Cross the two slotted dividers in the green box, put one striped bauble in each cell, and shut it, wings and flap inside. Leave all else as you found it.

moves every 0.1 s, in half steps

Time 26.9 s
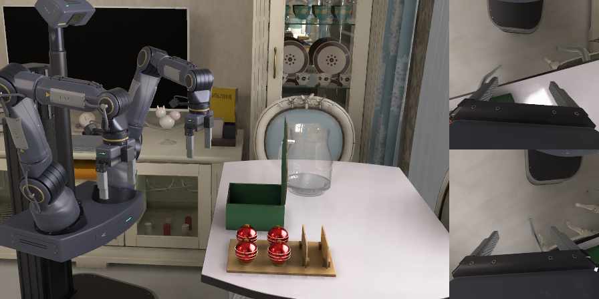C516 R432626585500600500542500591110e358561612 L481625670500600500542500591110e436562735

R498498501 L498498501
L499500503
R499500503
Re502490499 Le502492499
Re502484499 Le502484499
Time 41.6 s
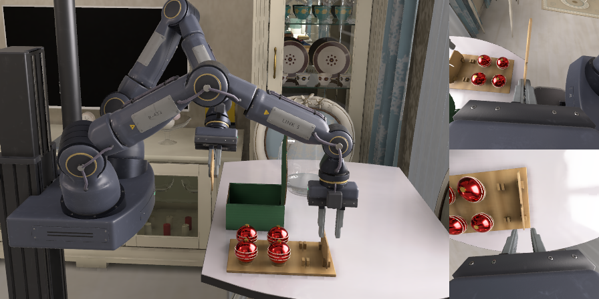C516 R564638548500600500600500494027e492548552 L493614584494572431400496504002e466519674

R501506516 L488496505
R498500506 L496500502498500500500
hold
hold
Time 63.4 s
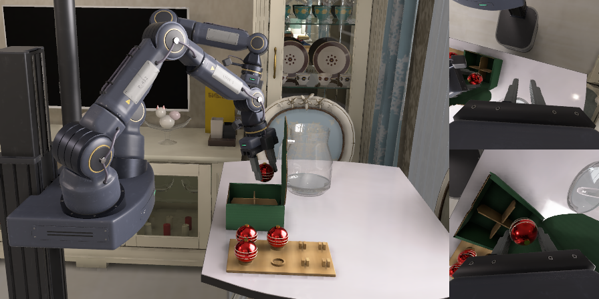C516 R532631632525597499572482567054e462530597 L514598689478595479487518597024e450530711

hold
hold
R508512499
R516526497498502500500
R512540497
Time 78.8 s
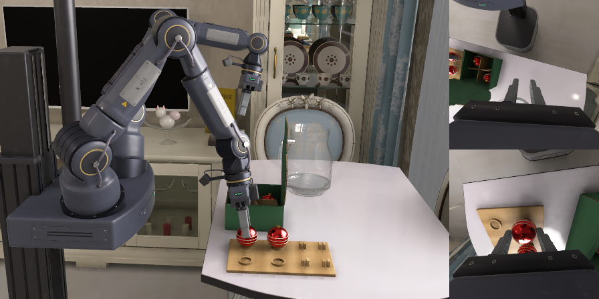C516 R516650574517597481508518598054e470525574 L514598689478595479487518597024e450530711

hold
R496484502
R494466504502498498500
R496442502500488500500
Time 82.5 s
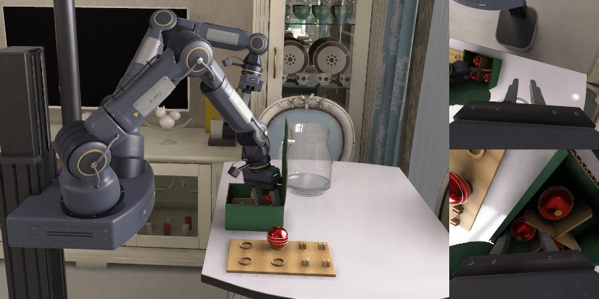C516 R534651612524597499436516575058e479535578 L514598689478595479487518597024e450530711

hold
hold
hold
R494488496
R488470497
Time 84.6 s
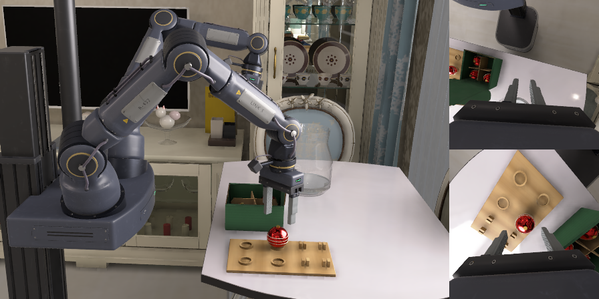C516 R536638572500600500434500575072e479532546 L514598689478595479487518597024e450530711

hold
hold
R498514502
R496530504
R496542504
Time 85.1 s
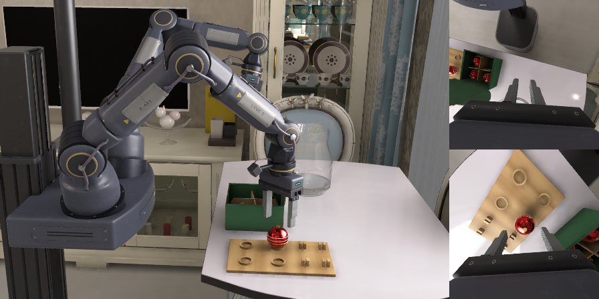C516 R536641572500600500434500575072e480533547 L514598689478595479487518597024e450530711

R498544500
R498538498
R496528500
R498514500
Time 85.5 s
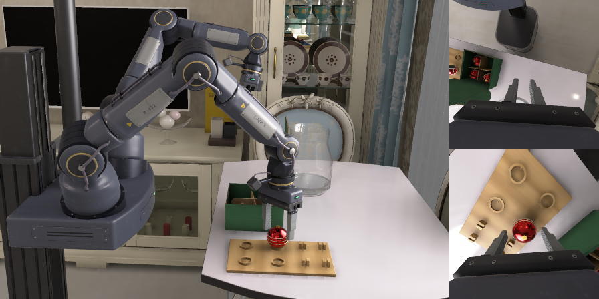C516 R536650572500600500434500575072e484537548 L514598689478595479487518597024e450530711

hold
R498498498
R498498498502498500479
hold
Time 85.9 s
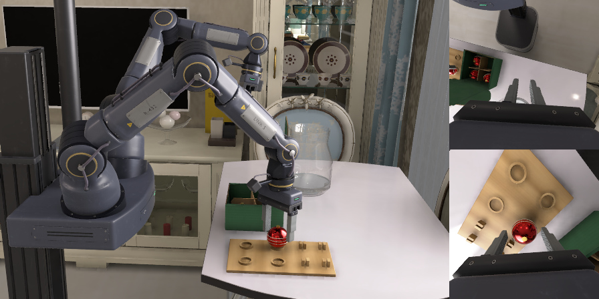C516 R536650572500600500433500575072e484538548 L514598689478595479487518597024e450530711

R498500500500500500500
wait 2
R498498498
hold
R498498498500500500496
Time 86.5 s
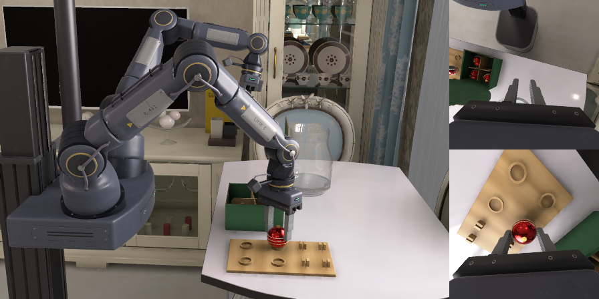C516 R536650572500600500433500575054e484538548 L514598689478595479487518597024e450530711

hold
hold
R498484500 L502498496500508498504
R498464500 L506496494498518496500
R492438499 L508496495498526494500
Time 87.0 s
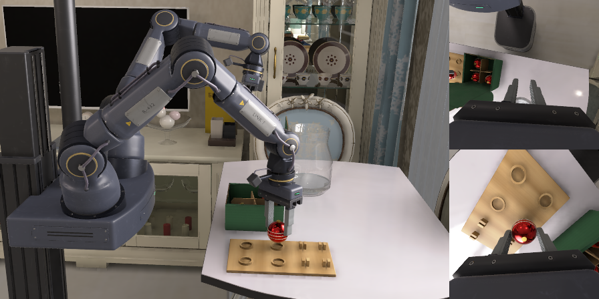C516 R536645572500600500433500575054e483536547 L515598688478596480497519598028e451530711

R484418501 L510496495498532494500
R471410508 L511494493499534492500
R461416517 L513496491499532492500
R447452542 L513496491499532492500e518514507
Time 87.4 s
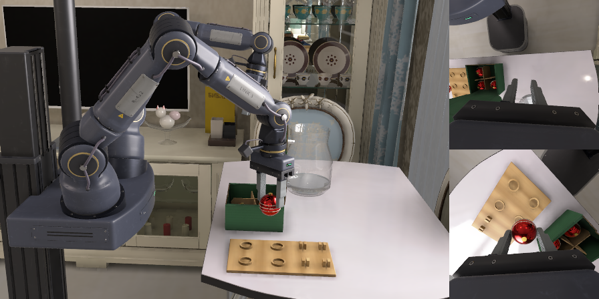C516 R529627575500600500434500575054e472526546 L518598687479597485522520596028e453532711

R443486570 L513496493499534492500
R453504591 L512496495499532492500
R471508600 L513496493498532494500
R479506603 L513496493498532494500
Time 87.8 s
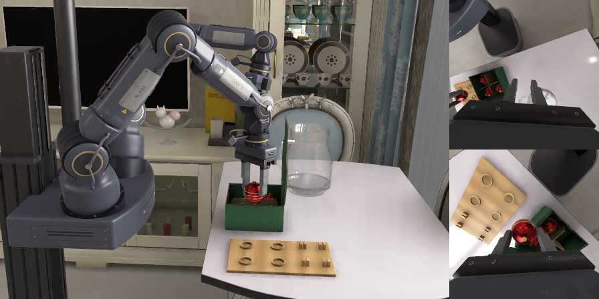C516 R521628596500600499433500575054e471523555 L521597686481597488546520587028e456534712

R479506603 L513496491499532492500
R476506607 L513494491499534492500
R479506603 L513494493499532492500
R481504601 L513496493499530492500
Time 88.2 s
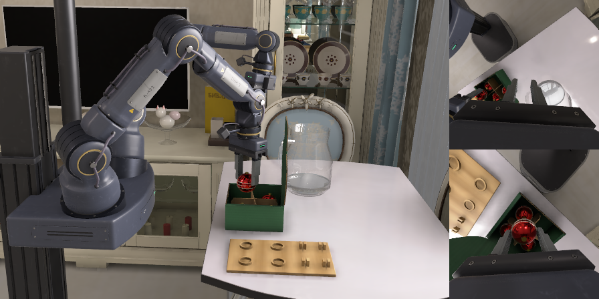C516 R516630619500600500434500575054e473526569 L525596684484598491567517572028e458535712

R481504593 L511496491498528494500
R485502567 L507496492498520496500e510512505
R489502541 L502496494498512496500
R495500516 L500498498500506498500
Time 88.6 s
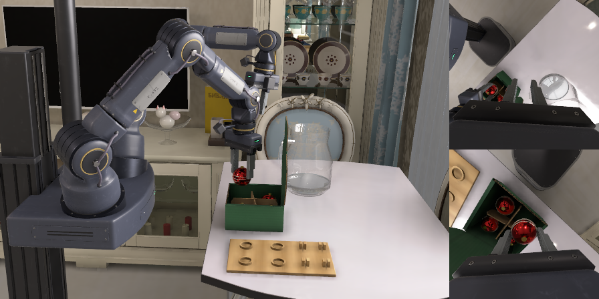C516 R514631632500600500433500575054e473530580 L526596684486599492576516562028e460537712

R498498504
hold
hold
R496514500500502498500
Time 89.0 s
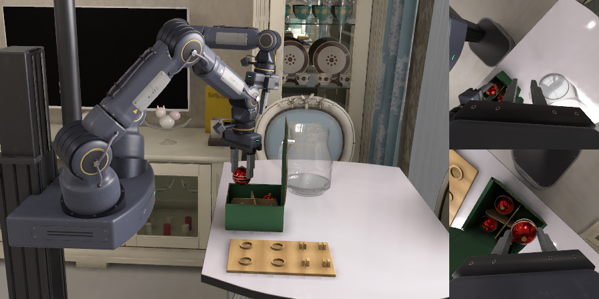C516 R514631633500600500434500575054e473530580 L526596683486599492577516562028e460537712

R496528500e512514505
R496542500
R498548498
R498550498
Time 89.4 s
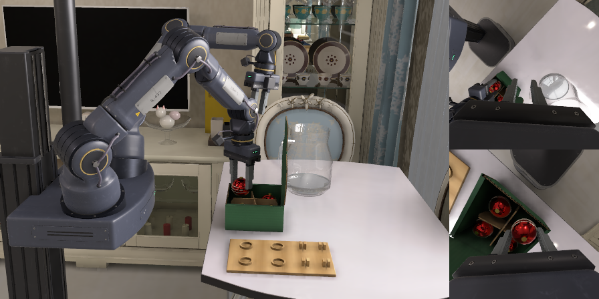C516 R514641633500600500434500575054e476533582 L526596683486599492577516562028e460537712

R500546498
R500538496
R502530494
R502526496
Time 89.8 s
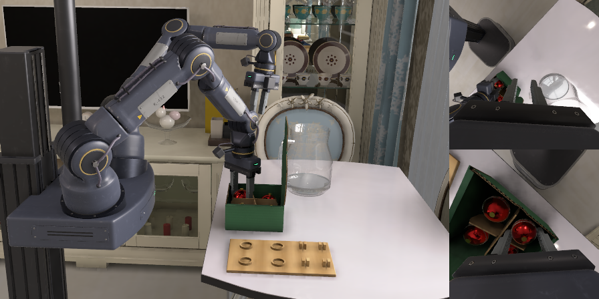C516 R514649632500600500434500575054e479538584 L526596683486599492577516562028e460537712

R502524498500500500510
R500516498500500500504
hold
hold
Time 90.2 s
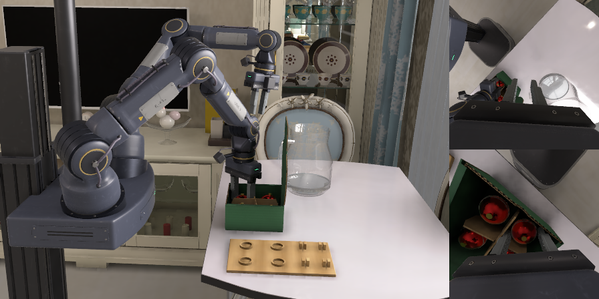C516 R515652632500600500434500575057e480540585 L526596683486599492577516562028e460537712

hold
hold
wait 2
R498480498 L503498492500506498500
R498462498 L511498485498512498500
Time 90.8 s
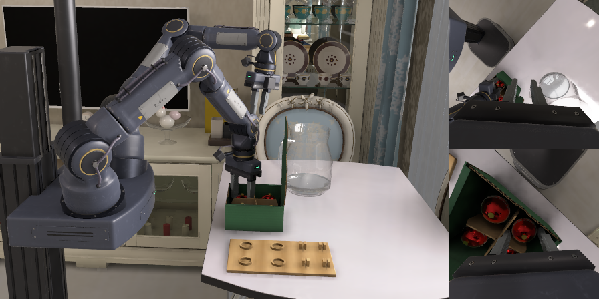C516 R515649632500600500434500575058e480539585 L527596683486599493579515560028e460537712

R498448498 L516498477498518496500
R498440496500498500470 L520500475498524494500
R499426488500494500500 L522498473498526494500
R502420472500488500500 L522498471500524494500
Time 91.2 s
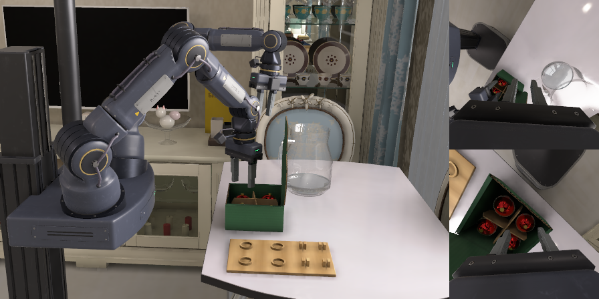C516 R515635630501600500432500573051e476533580 L532596677489599494588513545028e465539711

R508426448502478500500 L522500469500524494500
R513436429502470500500 L524500472498526494500
R516442421502466500500 L524498474498526494500
R513444423502466500500 L522498473498524494500
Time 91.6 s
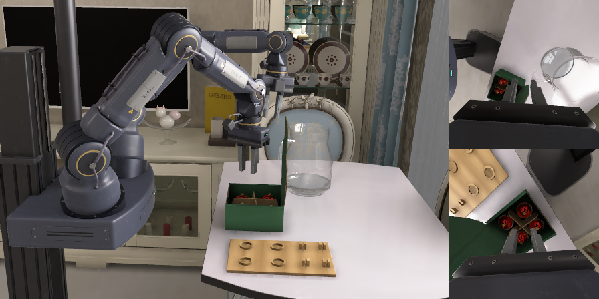C516 R518621616500600502417499556028e472525565 L538596672492600495596509527028e471542708

R512444421502466500500 L520498471498524494500
R514442421504464500500 L522500471498526494500
R513444423504464500500 L522500471498526494500e527518488
R518444421502464500500 L522500469498526494500e527520488
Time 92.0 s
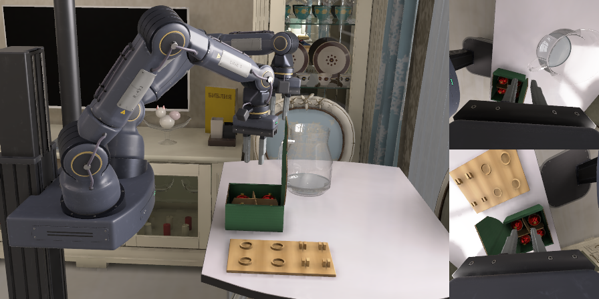C516 R521609598500600505405498531028e467521550 L543597666495600495600506507028e476545705

R533452428502466500500 L521506463498524494500
R552462442502468500500 L519512457498520494500
R573478461500474500500 L511520455498514496500
R581494482500482500500 L503526456500508498500
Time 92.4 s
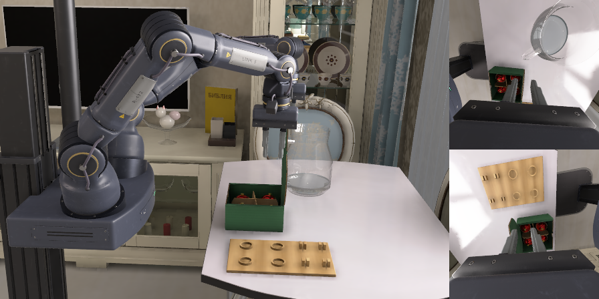C516 R535602588498600506401498510028e469523543 L546600656497600494600502494028e481548702

R562504496500490500500 L498522468
R538504501500494498500 L496512478
R516500501
hold
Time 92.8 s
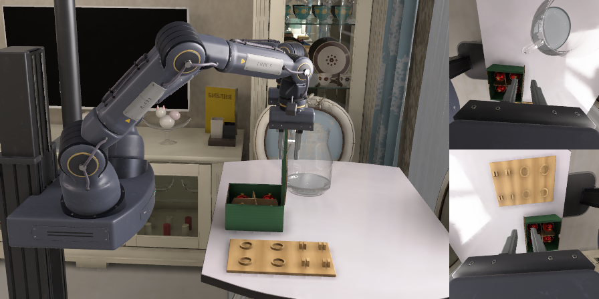C516 R542603588498600506400498506028e476529546 L546603653497600495600502494028e483548700

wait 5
L498498500
hold
hold
R498510502502496500500 L498512500498504498500
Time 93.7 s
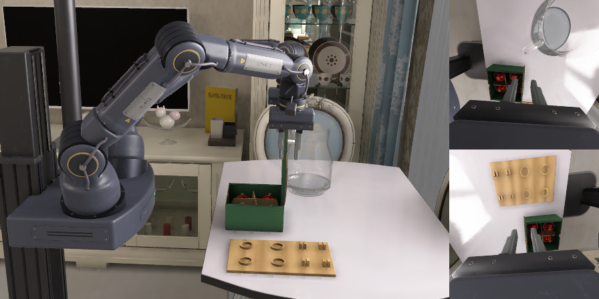C516 R542603588499600506400498506028e476529546 L546603653498600494600502493028e483548700

R498524504502494498500 L496528500498506498500
R496538504500496498500 L496540500500504498500e505522512
R496542504 L496542498
R498538502 L498536498
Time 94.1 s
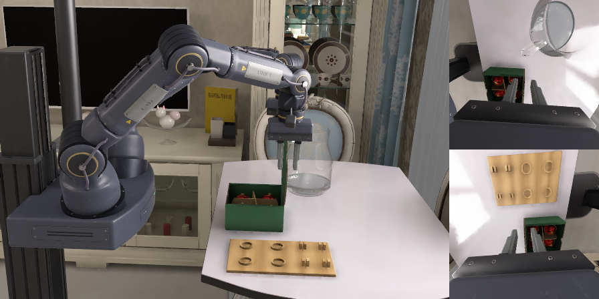C516 R542612589499600506400499503028e478530546 L546612653499600494600501491028e483552703

R498528500 L498528496
R498514500 L496514498
hold
hold
R496498498500500500472 L498498498500500500472
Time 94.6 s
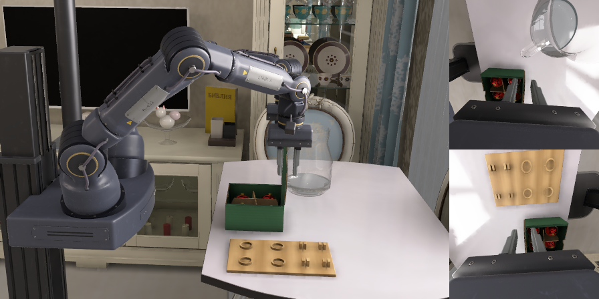C516 R542615589499600506400499503028e479531546 L546615653499600494600501491028e484553703

hold
R498500498
hold
hold
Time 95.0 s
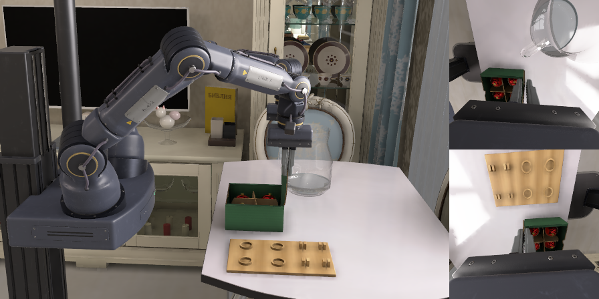C516 R542615589499600506400499503002e479531546 L546615652499600494600501491003e484553703

hold
hold
hold
R494498500500508500500 L494498500500492500500
R490498499500520500500 L490498499500482500500
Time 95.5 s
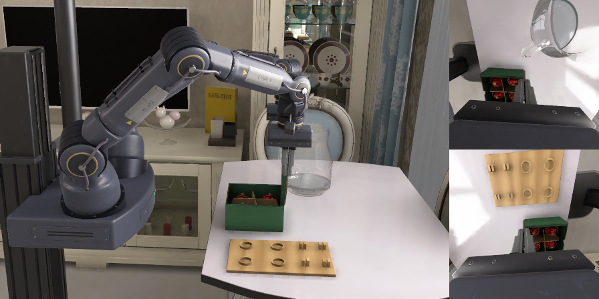C516 R542615589499600506400499504002e478531546 L546615652499600494600501491002e483553703

R484498501500530500500 L484498499500472500500
R482498503500534500500 L482498499502464500500
R482500503498536500500 L480498497502462500500
R482500505498538500500 L480498497502462500500e492490503
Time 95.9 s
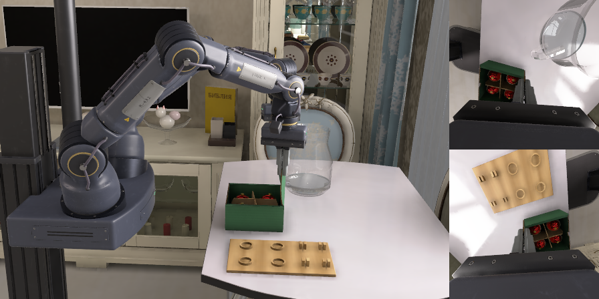C516 R538615590501600506404499530002e475528547 L542615652500600494598501518002e480549704

R483500507500538502500 L482498495502462500500
R483500507500538502500 L482498493502462502500
R483500507498540500500 L483498491502462500500
R483500509498538500500 L483498491502462500500
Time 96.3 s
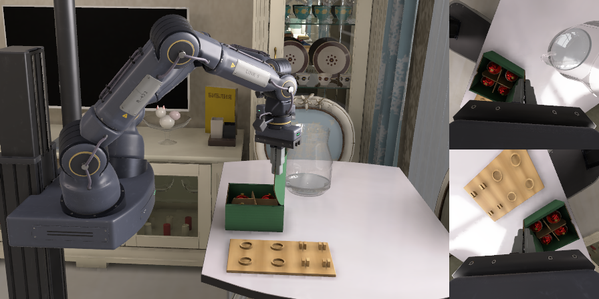C516 R535615591502600505417499556002e473525549 L539615651502600495589501545002e478546704

R485500509498538500500 L483498491500462500500
R485500511500538500500 L485498489502462500500
R487500511500538502500 L485498487502462500500
R487500511500538502500 L485498487502462502500e499492492
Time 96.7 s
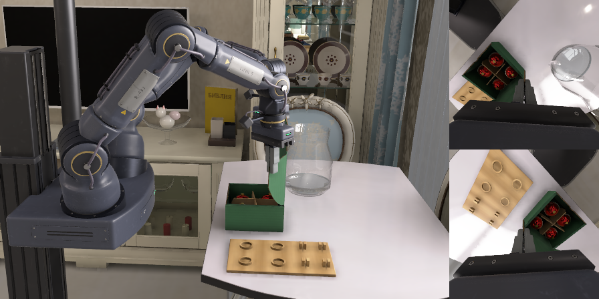C516 R532614594504600504437499577002e470523553 L536615649503600496573501569002e476542703

R489500513498538500500 L487498487500464500500
R489500513498536500500 L489500487500464500500
R491500513500536500500 L489498485502462500500
R491500513500536500500 L489498483502462500500
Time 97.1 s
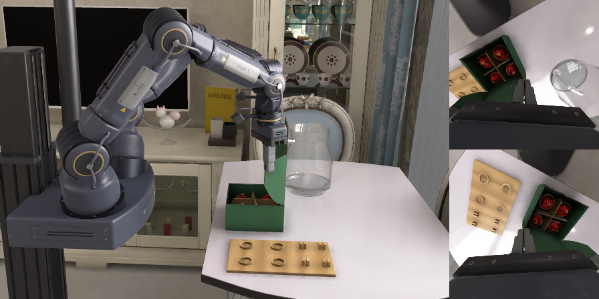C516 R531614596505600503457500590002e468521557 L534615647504600497554501584002e475539700

R489502515500538498500 L487500483500462498500
R487502515500538494500 L485502483498462494500
R485506515501536490500 L483504485499464490500e490486493
R485506515501536488500 L483504485499466488500
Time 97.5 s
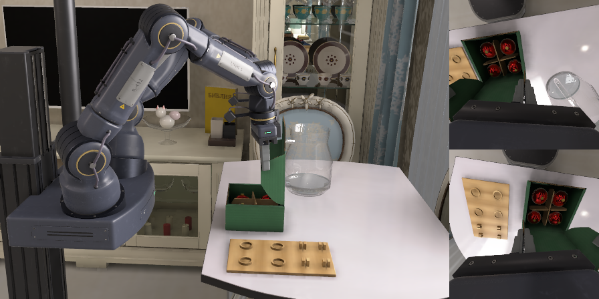C516 R528615600510600501488501599002e465519561 L531615643510600498525499597002e473535698

R483508515501534484500 L481508487497468484500
R479512513501528480500 L479510488495470480500
R473518508500518472500 L472516494496482472500
R468524502498506466500 L470522500496494466500
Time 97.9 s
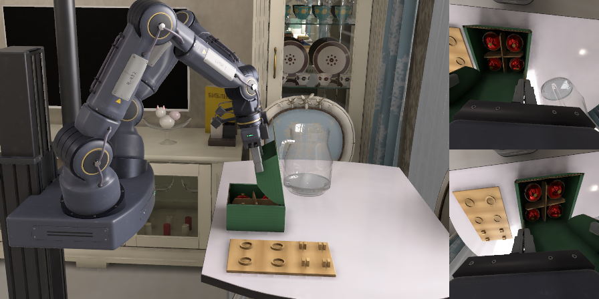C516 R524618603526596498508500600002e457515567 L526618640526596499505500600002e466529697

R468526500497500464500 L470524502499498464500
R470530500497502464500 L470526502499498464500e475478490
R472532502497502464500 L472530502499498464500e492492493
R472534500496502466500 L474530502498498466500e514508499
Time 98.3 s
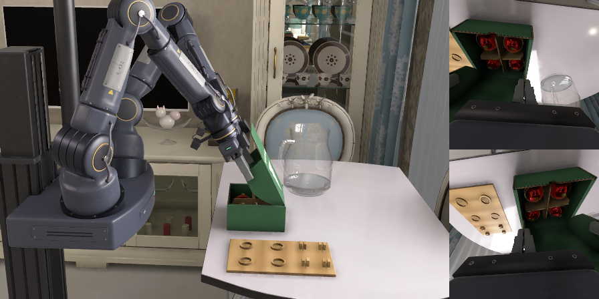C516 R518624604552585497508499600002e442514585 L521624641553585497505500600002e460524695

R478528498498502472500 L478524500498500472500e528520506
R486520499497502480500 L486518499497500482512e531524508
R494512498497502488500 L494510498497500490500
hold
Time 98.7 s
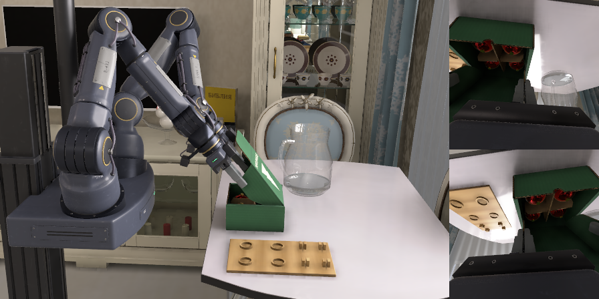C516 R515628604566575496508499600002e425525611 L517628641567574496505501600003e466529697

hold
hold
hold
hold
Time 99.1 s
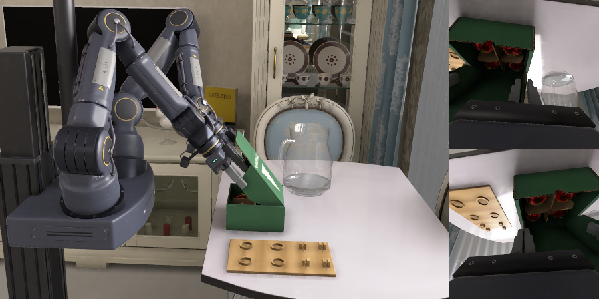C516 R515628604566575495508500600002e425526612 L517628641566575495505501600014e466529697

L490488499
L480476501502500500500
L468462506504504500500
L465454516506510502500
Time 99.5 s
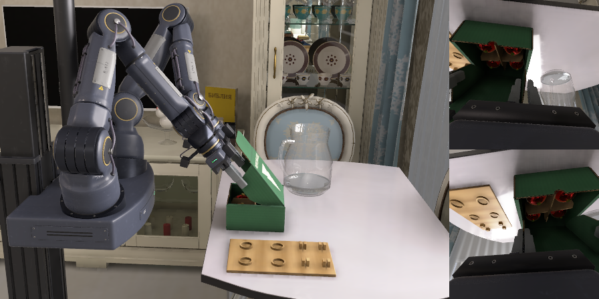C516 R515629604566575495508500600002e425526612 L515625641566575496506500600014e458523696

L474460530512520505500
L487468541518528505500
L493470542520530505500
L495470536518528505500
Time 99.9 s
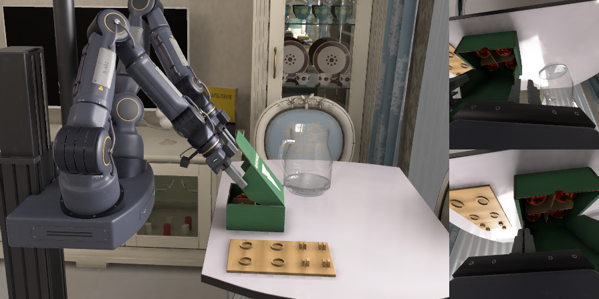C516 R515629604566575495508500600002e425526612 L510616650562578493525489596014e435513691

L503464520518528505500
L510460507518526503500
R498500498502500500500 L514456497516526503500
L515454493518528505500
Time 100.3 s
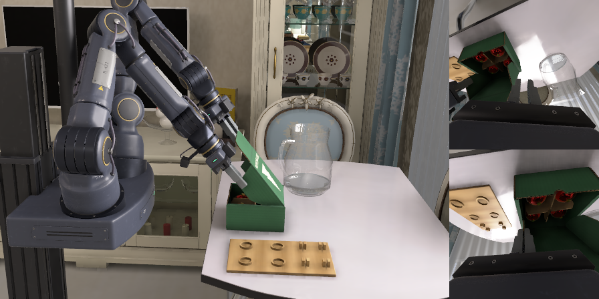C516 R515629604566575495508499600002e425526612 L512608653558581491543479588014e425510687

L515450491520530505500
L515446489520532505500
L517446489520532507500
L517450489518532505500
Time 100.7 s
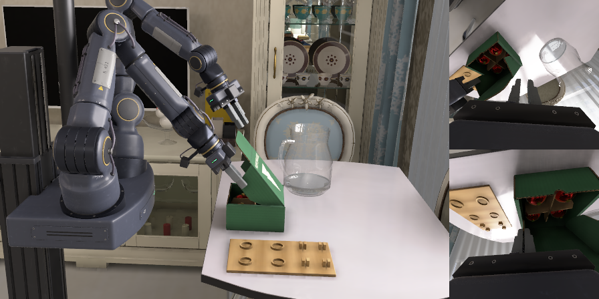C516 R515629604566575495508499600002e425526612 L516597651552585490563470572014e422510685

L513452485520532505540
L508462474520532505540
L505474460520532505540
L500488450520530505540
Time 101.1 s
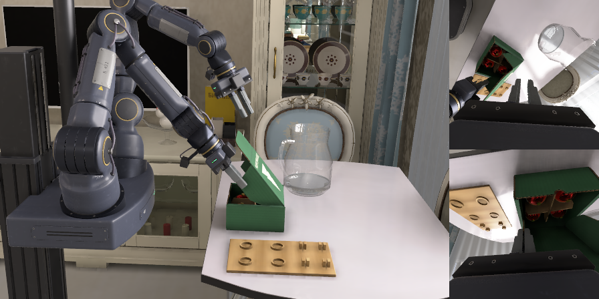C516 R515629604566575495508499600002e425526612 L518588646546588490579464550015e426510687

L496496440520530503540
L495502433518530503540
L493504429520532505500
L491504429520532505500
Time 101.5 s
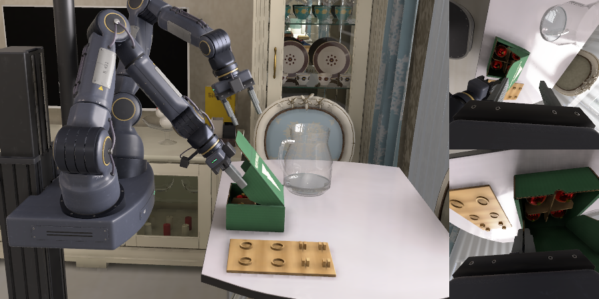C516 R515629604566575495508499600002e425526612 L518589632541591493589462524070e440513689

L491506433518530505500
L493504435518528503500
L494504441516526503500
L495502458512518503500
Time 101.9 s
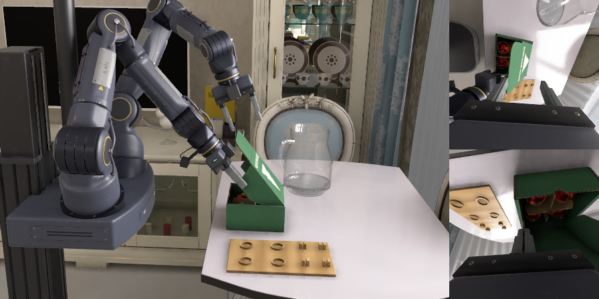C516 R515629604566575495508499600002e424526612 L516590619537593497593463499070e455516685

L496500476506510502500
L497500490
L496500498500502500500e506504504
hold
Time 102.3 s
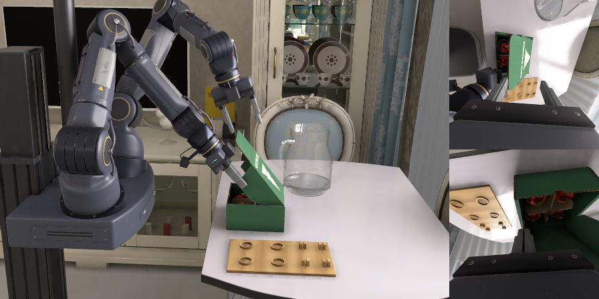C516 R515629604566575495508499600002e424526612 L516590616536593498593464494070e458517684

hold
L504510496
L510520497500502500500
L510520497
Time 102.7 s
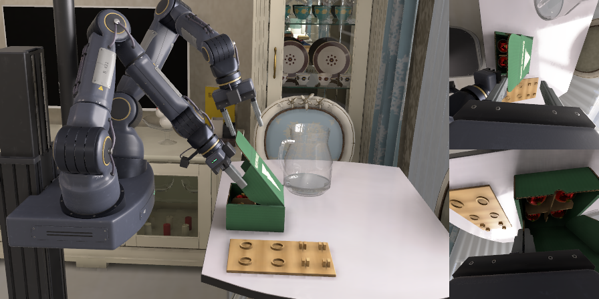C516 R515629604566575495508499600002e424526612 L517593616535593498593465493070e460518683

L504516498
L498512498
R498500498500500500512 L494508500
L496508500
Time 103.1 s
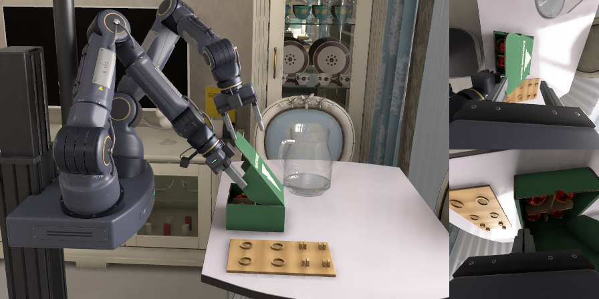C516 R515629604566575495508499600002e424526613 L518595616535594497593465493070e461519683

L498504498
hold
R498498500
hold
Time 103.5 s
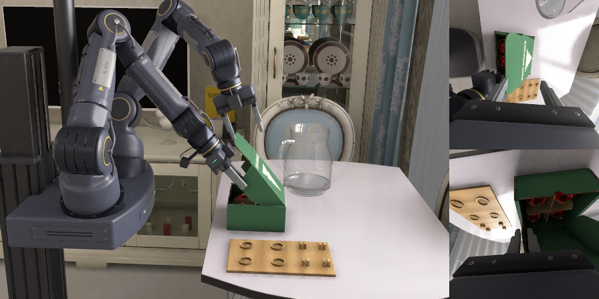C516 R515629604566575495508499600014e425526612 L517596616535594497593465493070e461519683

R498496500
R490488499
R480478499502500500500
R473470488506498502500 L498500500500500498500
